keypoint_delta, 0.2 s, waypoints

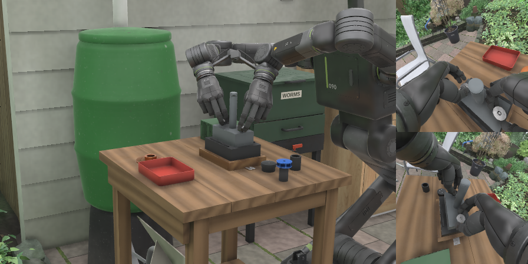R 83 401 1649, 34 94 -1, -4 0 -100, 22, tips 14 28 124, 23 64 125, 6 66 125, -10 42 56, -22 41 51. L 132 396 1565, -34 94 1, 3 0 100, 20, tips 18 -34 123, 23 -69 126, 6 -68 125, -10 -40 62, -21 -39 58. Base. Camera 519, 0 26 97, 100 -1 0

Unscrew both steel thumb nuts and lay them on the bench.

R502500511509499482481500476t500497500i500502500m500503500r500501500l501499501 L498504489520500538487500511t496516502i500500499m500499500r500500501l500500502
